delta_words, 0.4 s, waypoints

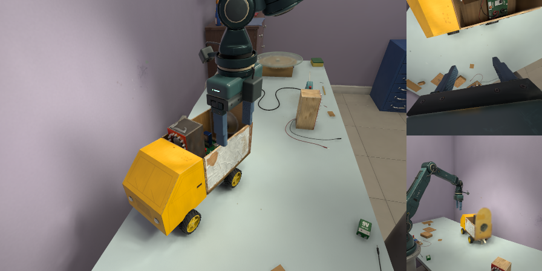R 45 266 388, 0 100 0, 65 0 76, 80. Camera 576, -4 58 81, 100 8 0

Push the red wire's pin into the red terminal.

R left 1 up 1 near 2 tipaway 0
